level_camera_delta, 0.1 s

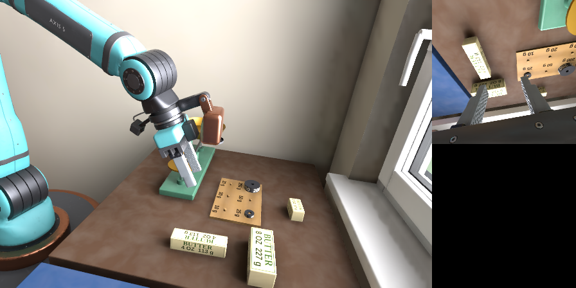R -24 287 501, 43 90 -4, 11 -1 99, 54. Camera 435, 4 39 92, 100 -9 0

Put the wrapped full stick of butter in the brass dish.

R512535449499503497500
